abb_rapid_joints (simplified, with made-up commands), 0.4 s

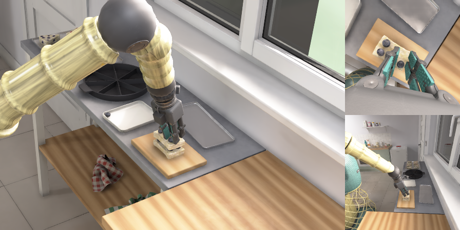R joints 149 39 10 121 -82 -30 -130, 694 -341 100, 35 4 -94, 9 -100 -1, 25. Torso joints 612. Base. Camera -395 -1335 1105, 62 57 -54, 70 -71 5
MoveAbsJ [148.6,38.9,10.0,120.8,-81.6,-29.5,-129.8], v10, fine, tool0;
g_MoveTo 25.2;
Set_torso [612.5];
Set_base [0.0,0.0,0.0];

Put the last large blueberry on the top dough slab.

MoveAbsJ [149.6,39.1,10.4,120.7,-80.1,-30.5,-131.2], v30, fine, tool0;
g_MoveTo 25.3;
